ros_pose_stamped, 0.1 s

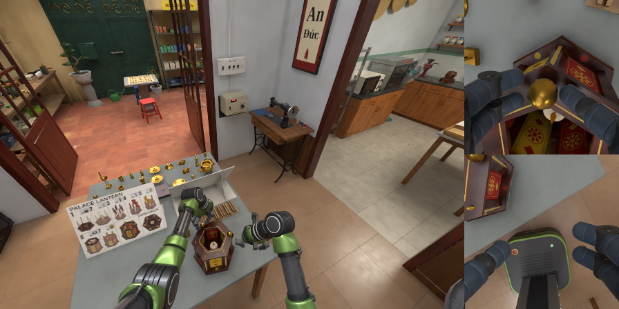R 463 -128 1096, 17 -2 -99, -9 -100 0, 53, tips 0 -36 145, 12 35 146, -12 34 146. L 648 86 985, -12 18 -98, 49 -85 -22, 30, tips 0 24 145, 12 -23 147, -12 -23 147. Base. Head -6 38. Camera 121 -10 1841, 78 -9 -62, -11 -99 0
right_pose: {position: {x: 0.4631, y: -0.1284, z: 1.0964}, orientation: {x: 0.995, y: -0.046, z: 0.085, w: 0.006}}
right_gripper: {position: 0.0530}
right_thumb: {thumb_x: 0.0000, thumb_y: -0.0356, thumb_z: 0.1452}
right_index: {index_x: 0.0115, index_y: 0.0346, index_z: 0.1465}
right_middle: {middle_x: -0.0115, middle_y: 0.0344, middle_z: 0.1463}
left_pose: {position: {x: 0.6480, y: 0.0863, z: 0.9851}, orientation: {x: -0.960, y: -0.257, z: 0.034, w: 0.105}}
left_gripper: {position: 0.0302}
left_thumb: {thumb_x: 0.0000, thumb_y: 0.0243, thumb_z: 0.1453}
left_index: {index_x: 0.0115, index_y: -0.0232, index_z: 0.1469}
left_middle: {middle_x: -0.0115, middle_y: -0.0229, middle_z: 0.1468}
base: {forward: 0.0000, left: 0.0000, turn_left: 0.000}
head: {pan: -0.110, tilt: 0.660}

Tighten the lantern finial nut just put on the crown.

right_pose: {position: {x: 0.4632, y: -0.1285, z: 1.0964}, orientation: {x: 0.995, y: -0.046, z: 0.085, w: 0.006}}
right_gripper: {position: 0.0534}
right_index: {index_x: 0.0115, index_y: 0.0349, index_z: 0.1465}
right_middle: {middle_x: -0.0115, middle_y: 0.0347, middle_z: 0.1463}
left_pose: {position: {x: 0.6486, y: 0.0871, z: 0.9853}, orientation: {x: -0.843, y: -0.527, z: 0.060, w: 0.089}}
left_gripper: {position: 0.0304}
left_thumb: {thumb_x: 0.0000, thumb_y: 0.0244, thumb_z: 0.1452}
left_index: {index_x: 0.0115, index_y: -0.0233, index_z: 0.1469}
left_middle: {middle_x: -0.0115, middle_y: -0.0224, middle_z: 0.1467}
base: {forward: 0.0000, left: 0.0001, turn_left: 0.000}
